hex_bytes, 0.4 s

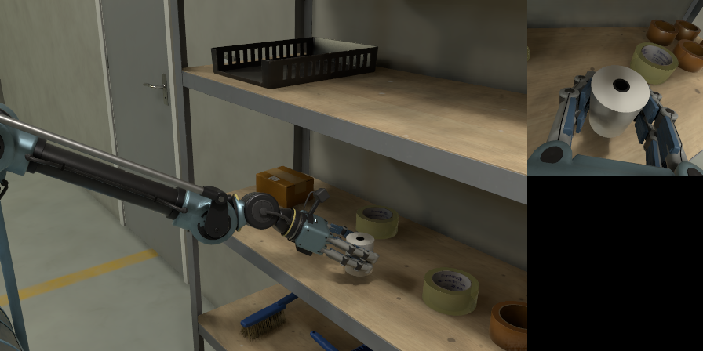R 209 597 1073, 89 44 6, 6 1 -100, 58. Camera 667, 0 36 93, 100 1 0

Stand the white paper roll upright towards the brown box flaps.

6D1870899800800800986
